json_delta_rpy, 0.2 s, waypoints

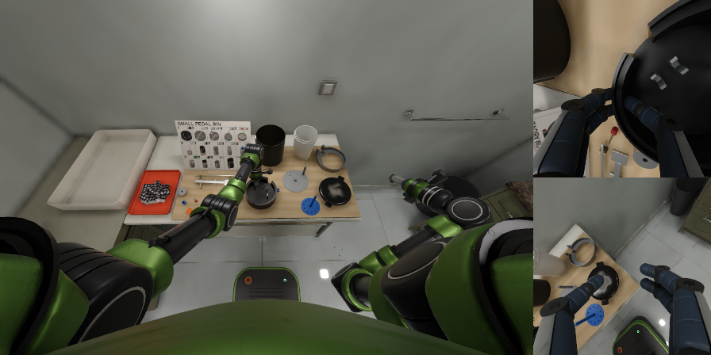R 424 -502 1182, 56 -26 -79, -63 -75 -20, 50, tips 0 -34 146, 12 33 147, -12 33 147. L 628 53 902, 30 0 -96, -96 -1 -30, 3, tips 0 10 145, 12 -13 147, -12 -8 146. Base. Head 0 58. Camera 103 -2 1762, 53 0 -85, 0 -100 0

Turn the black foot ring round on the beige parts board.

{"right": {"position": {"x": 0.0, "y": 0.2, "z": 0.0}, "thumb": {"thumb_x": 0.0, "thumb_y": 0.0, "thumb_z": -0.6}, "index": {"index_x": 0.0, "index_y": 0.7, "index_z": -0.1}, "middle": {"middle_x": 0.0, "middle_y": 0.7, "middle_z": -0.1}}, "left": {"position": {"x": -2.2, "y": -18.8, "z": 0.5}, "rotation": {"roll": 0.0, "pitch": 0.1, "yaw": -13.5}, "grip": 0.00, "thumb": {"thumb_x": 0.0, "thumb_y": -17.0, "thumb_z": -8.0}, "index": {"index_x": 0.0, "index_y": 18.8, "index_z": -9.1}, "middle": {"middle_x": 0.0, "middle_y": 11.2, "middle_z": -5.1}}}
